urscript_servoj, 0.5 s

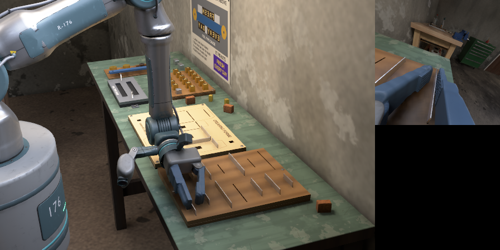R joints -38 64 115 -75 73 -4, 461 45 18, 38 -88 -29, -91 -42 7, 13. Torso joints 268. Base. Camera 586 -912 651, -12 90 -42, 99 11 -3
servoj([-0.6646, 1.1253, 2.0132, -1.3166, 1.2805, -0.0686])
rq_move(218)
set_torso([0.268])
set_base([0.000, 0.000, 0.0000])

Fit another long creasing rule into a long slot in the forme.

servoj([-0.6641, 1.1268, 2.0060, -1.3151, 1.2824, -0.0757])
rq_move(255)
